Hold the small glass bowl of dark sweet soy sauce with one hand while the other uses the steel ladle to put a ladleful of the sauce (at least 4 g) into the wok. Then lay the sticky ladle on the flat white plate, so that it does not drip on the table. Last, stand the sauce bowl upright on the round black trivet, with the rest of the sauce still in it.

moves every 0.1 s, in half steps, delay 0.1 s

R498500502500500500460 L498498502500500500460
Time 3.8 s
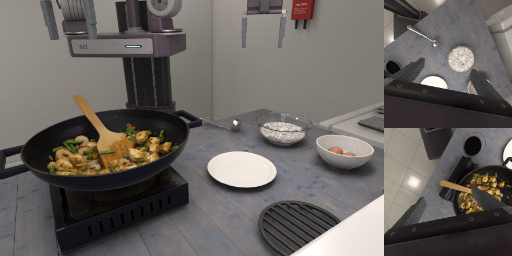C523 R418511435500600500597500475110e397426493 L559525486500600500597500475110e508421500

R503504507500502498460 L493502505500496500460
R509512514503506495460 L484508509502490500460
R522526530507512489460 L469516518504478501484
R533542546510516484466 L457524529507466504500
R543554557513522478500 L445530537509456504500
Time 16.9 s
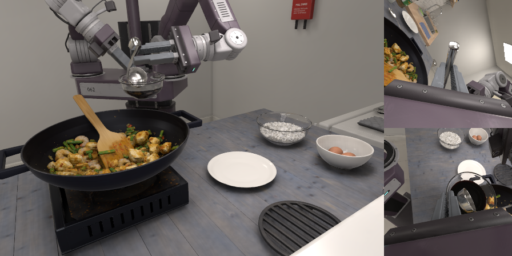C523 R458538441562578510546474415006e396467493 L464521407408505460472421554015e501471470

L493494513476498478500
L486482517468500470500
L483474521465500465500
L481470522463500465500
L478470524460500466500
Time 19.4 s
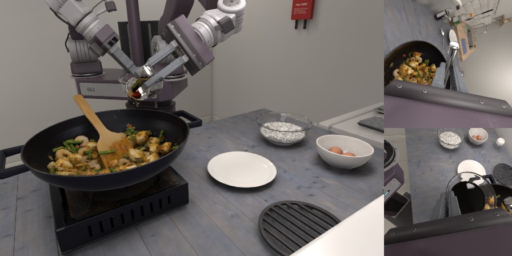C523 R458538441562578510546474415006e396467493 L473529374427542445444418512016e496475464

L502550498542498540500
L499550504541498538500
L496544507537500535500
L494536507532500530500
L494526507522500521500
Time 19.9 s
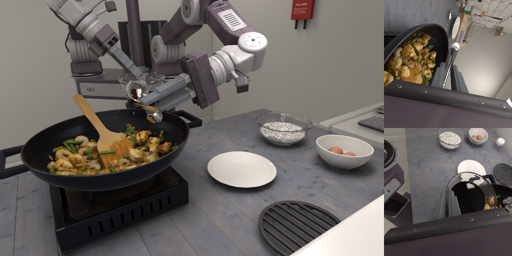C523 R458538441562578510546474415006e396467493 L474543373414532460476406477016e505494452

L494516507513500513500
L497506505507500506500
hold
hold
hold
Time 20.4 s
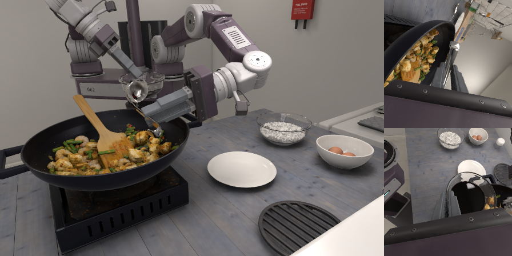C523 R458538441562578510546474415006e396467493 L473547374411527464486407466016e506502450

hold
hold
hold
hold
hold
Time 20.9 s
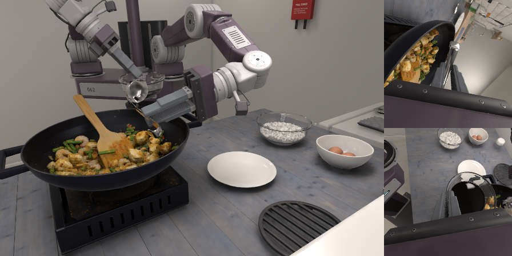C523 R458538441562578510546474415006e396467493 L473547373411527463486407466016e506501450

hold
hold
hold
hold
hold
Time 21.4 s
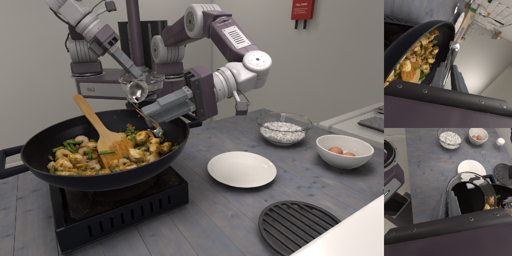C523 R458538441562578510546474415006e396467493 L473547373411527463486407466016e506501450

hold
hold
hold
hold
hold
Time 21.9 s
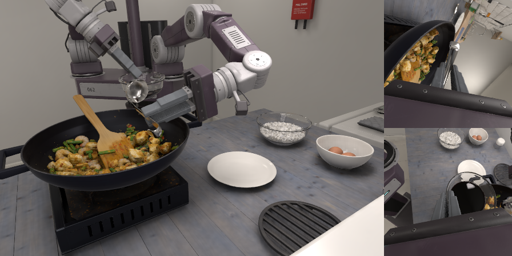C523 R458538441562578510546474415006e396467493 L473547373411527463486407466016e506501450

hold
hold
L500492502497500497500
L500484502492500492500
L502474500483500484500
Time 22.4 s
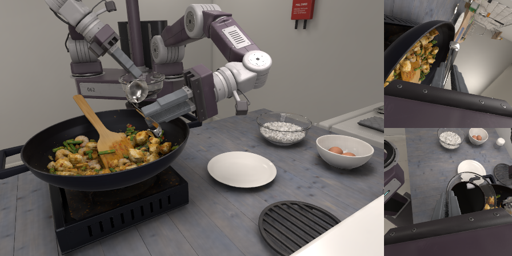C523 R458538441562578510546474415006e396467493 L473547373411527463485407467016e506501450

L502464500475500476500
L502456502468500470500
L500450502464500467500
R501498506 L499448506465502465500
R505502507 L500446508469504464500
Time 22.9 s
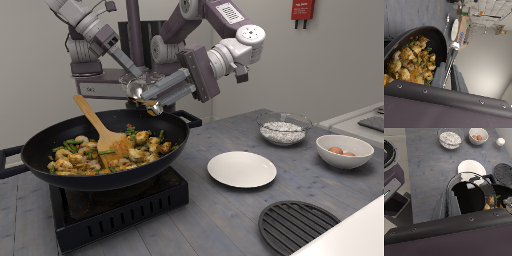C523 R458538441562578510546474415006e396467493 L474538373418536455464407489016e502487455

R515508516 L509450514475510466500
R525512526 L520456521483518465500
R536514539 L542470532492524463500
R544514549 L563488541501528461500
R548512552 L581512551505528460500
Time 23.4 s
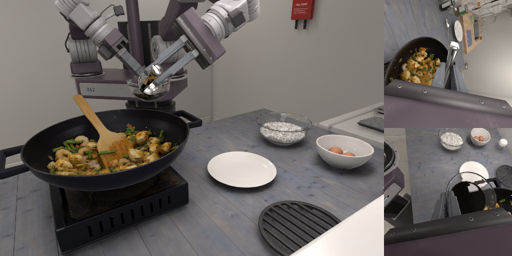C523 R463542446562578510546474415006e398466495 L479527377427553456437424514016e499477462

R546512551 L590532555505530460500
R543516547 L592550558507530461500
R542520540 L587566559507530459500
R540530534 L581578557507530459500
R537540529 L576586554507530459500
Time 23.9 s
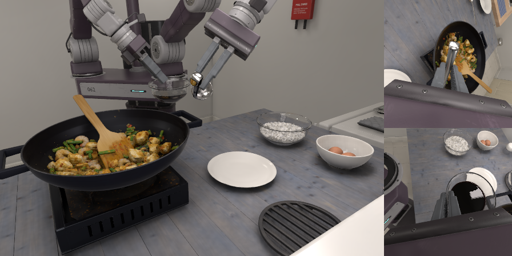C523 R476547458562578510546474415006e404464500 L502536390442578476419450531016e506485460

R534552522 L567594550507530459500
R531562517 L557602548507530461500
R526572510 L546606541507528461500
R524580503 L537608535506526462500
R521584497 L526608530506524464500
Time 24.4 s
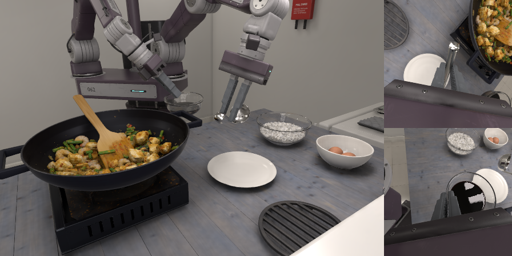C523 R486562463562578510546474415006e412470496 L520562402469595493418477552016e506485459

R518586494 L517606524503522468500
R514582493 L508598518502518474500
R510574492 L503588515503514478500
R506562493 L500574510502510484500
R503550495 L499560506500506490500
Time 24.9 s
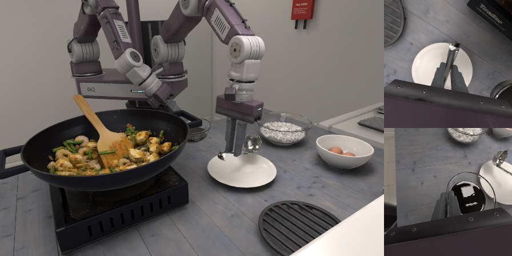C523 R491587461562578510546474415006e422486486 L525591407495600500426497567016e502489454

R501536496 L497544505
R500522498 L497530505
R498510500 L499516504
R500502502 L499508504
hold
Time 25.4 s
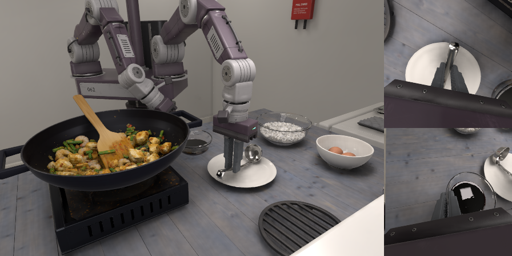C523 R492594460562578510546474415006e424491484 L524600407498600500427499568016e503492452

R498498502
L498498502
hold
hold
hold
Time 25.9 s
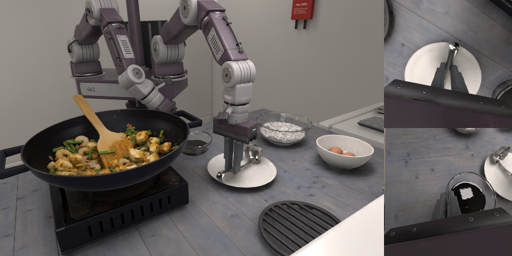C523 R492595460562578510546474415006e424491484 L524600407498600500427499568015e503493452

hold
hold
hold
R500498502500500498530 L499498504500500500540
L499498504500500500540
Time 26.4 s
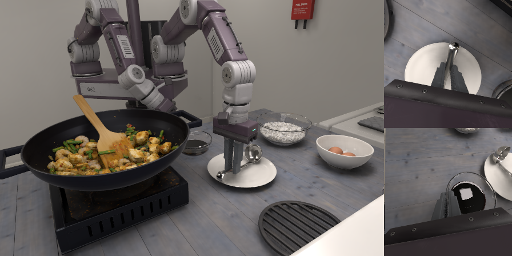C523 R492595460562578510546474415006e424491484 L524600407498600500427499568015e503493452

L499498504498500500540
L498498502498500500527
hold
hold
L500496502500500500479
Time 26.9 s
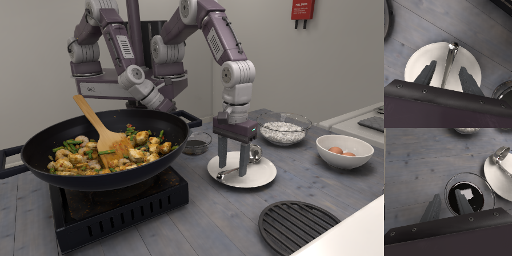C523 R492595460562577510546474415036e424491484 L524600407498600499427499568057e503492452

R496494501 L500492502
R489488502 L499484504
R484478500 L500472510497500503500
R477468501 L500460518496500509500
R477460503 L501452533492498519500
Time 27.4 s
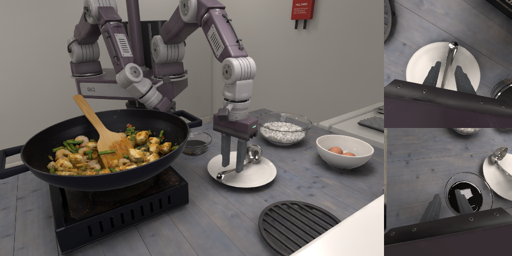C523 R490592460563577510546474415036e422489484 L525598407497600499427499568036e503490454

R479458503 L498452547488498526500
R488462508500500502500 L494460564484498535500
R495470511 L488466579480496543500
R502476511 L482472588479496547500
R502480511 L473476590479496547500
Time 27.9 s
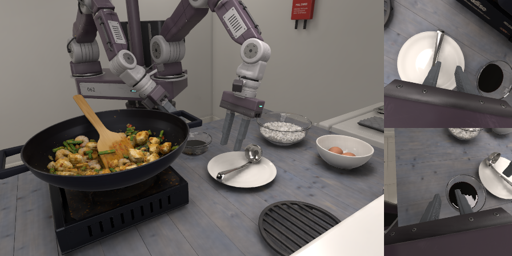C523 R486583461562578509546474415036e418481487 L524587421472595486427489567036e511480467

R500482508 L465484582480498543500
R499488506 L464490568482498535500
R498492502 L467496546488498526500
L476500525495500515500
L485500511
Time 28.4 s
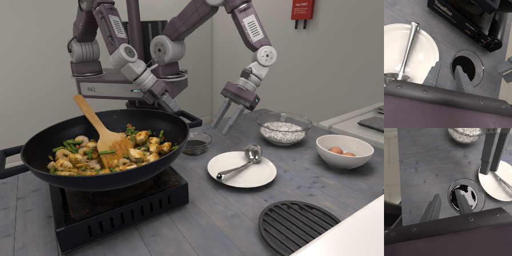C523 R487579462562578510546474415036e417479489 L517583440444577470431476568036e522480480

L493500505502500502500
hold
hold
hold
L494504499
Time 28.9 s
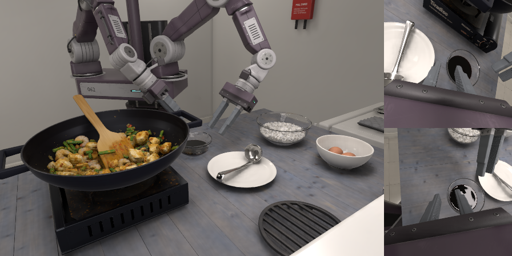C523 R487579462562578510546474415036e417479489 L515584441441575470432474569036e522481481

L488512497
L480522496500502500500
L475528492
L470534489
L470536489
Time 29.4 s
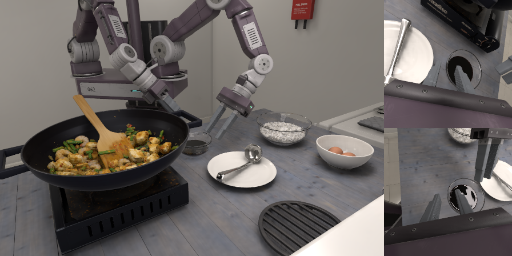C523 R487579462562578510546474415036e417479489 L512588440441575471433474569036e523483478

L473530492
L481520494
L486512497
L492506498
hold
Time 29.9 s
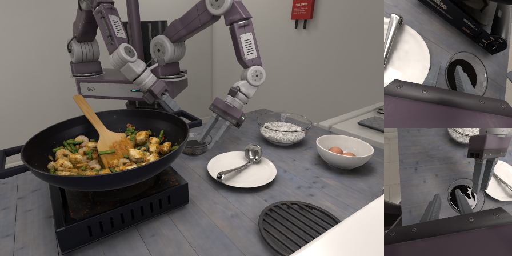C523 R487579462562578510546474415036e417479489 L506596437441575471433474569036e523487474

hold
L498498500500500500464
hold
L498498502
hold
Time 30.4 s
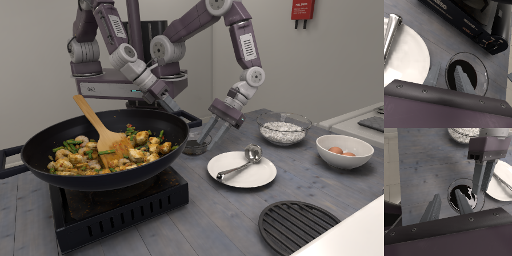C523 R487579462562578510546474415036e417479489 L505596437441575471433474569021e523487473

hold
hold
hold
hold
hold
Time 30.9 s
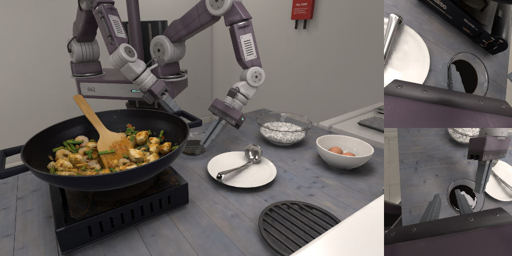C523 R487579462562578510546474415036e417479489 L506596437441575471433474569006e523487473

hold
L500494500
L500488498500498500500
L507476489500492500500
L515464481500486500500
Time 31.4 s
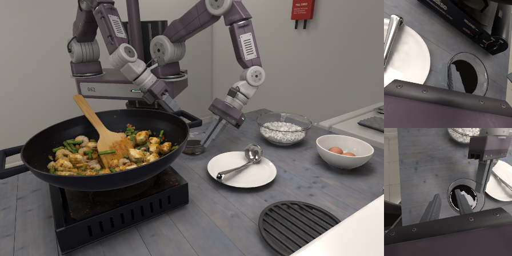C523 R487579462562578510546474415036e417479489 L506595436442575470432474568006e522485474

L526456467500480500500
L535452455500474502500
L543456444500468502500
L549462437500466500500
L552466432500466500500
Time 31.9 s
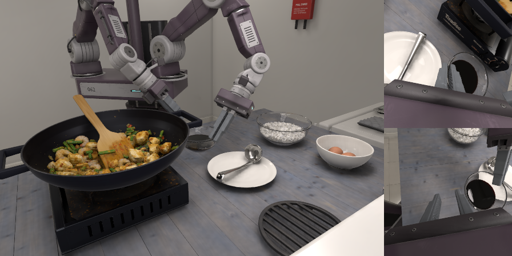C523 R487579462562578510546474415036e417479489 L514585426449575459420474554006e520481476

L553470430500466500500
L553476430500466500500
L555480428500466502500
L555484428500466502500
L555486428498464500500
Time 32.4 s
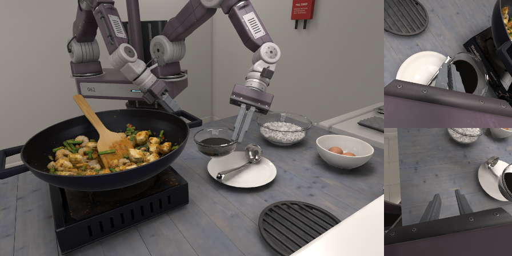C523 R487579462562578510546474415036e417479489 L528579407463576446407474527006e518482473

L555490428498464498500
L555492428500466500500
L555496430500466500500
L557500431498464500500
L555504430498464500500
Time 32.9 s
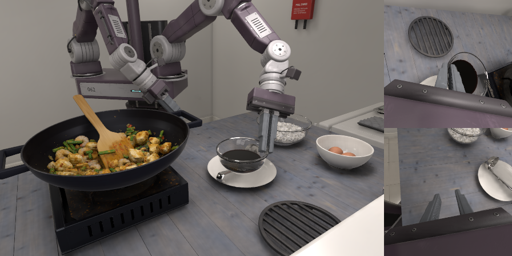C523 R487579462562578510546474415036e417479489 L543577388482576437403474496006e518488467

L554508434498464500500
L551512438498464500500
L548516441498464500500
L542522448498466500500
L536524457498468500500
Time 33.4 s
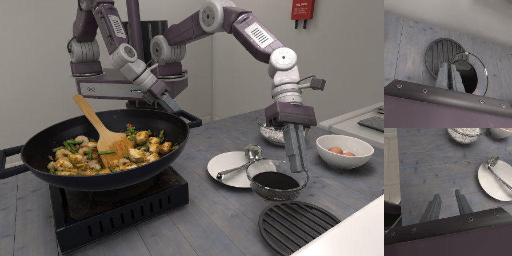C523 R487579462562578510546474415036e417479489 L557581370504576435410475466006e518500458

L528526467498474500500
L520526474498480500500
L514524485498486500500
L508518492498490500500
L502510498
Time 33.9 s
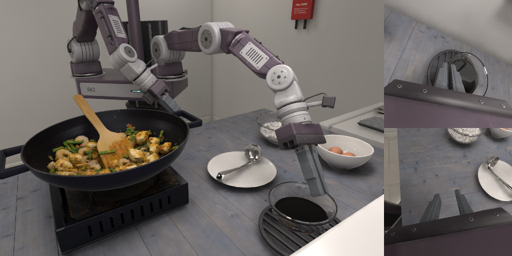C523 R487579462562578510546474415036e417479489 L565590361518575437420475446006e516516452

L500504502
hold
hold
hold
hold
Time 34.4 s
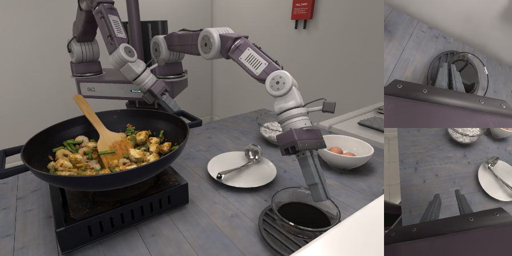C523 R487579462562578510546474415036e417479489 L565591360519575437420474445006e516517452

hold
hold
hold
L497498503500500500529
hold
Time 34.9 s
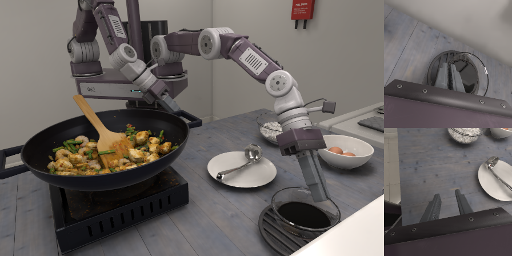C523 R487579462562578510546474415036e417479489 L565591360519575437420474445006e516517452

hold
hold
hold
L497492505
L495486511
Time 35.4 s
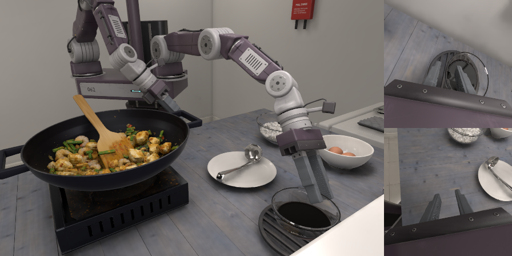C523 R487579462562578510546474415036e417479489 L565591360519575437420474445035e516517452

L493474523
L491462533
L486448544
L482440551
L482440553
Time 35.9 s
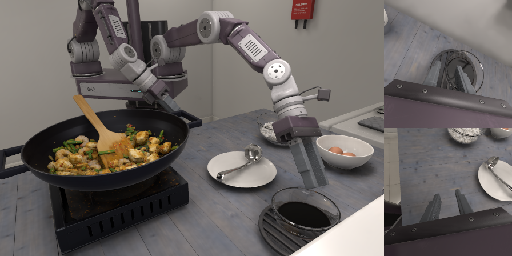C523 R487579462562578510546474415036e417479489 L563584366519575437420474445035e515503455

L483448547
L488464534
L493478521
L495490511
hold
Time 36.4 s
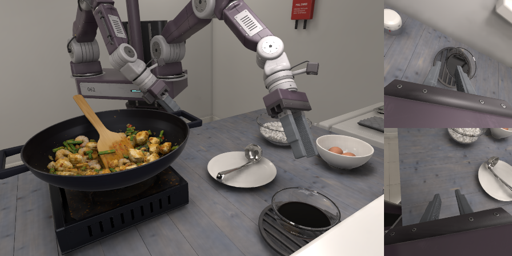C523 R487579462562578510546474415036e417479489 L560573376519575437420474445035e513488461

hold
hold
hold
hold
hold
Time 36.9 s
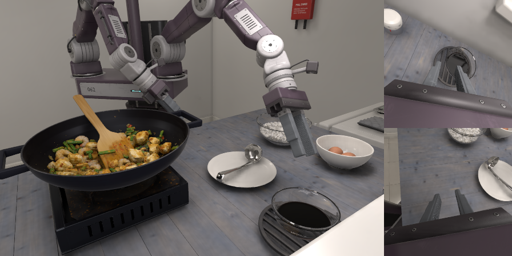C523 R487579462562578510546474415036e417479489 L560573376519575437420474445035e513488462

hold
hold
hold
hold
hold
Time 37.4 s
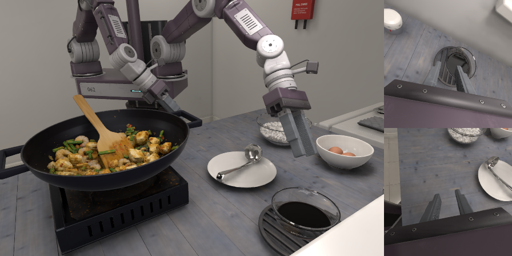C523 R487579462562578510546474415036e417479489 L560573376519575437420474445035e513488462

hold
hold
hold
hold
hold
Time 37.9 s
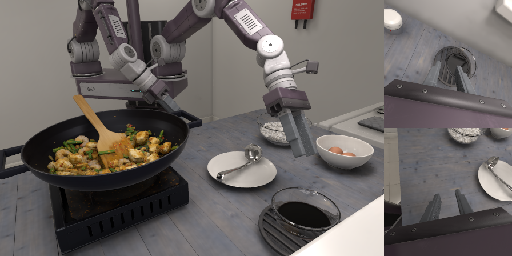C523 R487579462562578510546474415036e417479489 L560573376519575437420474445035e513488462

done
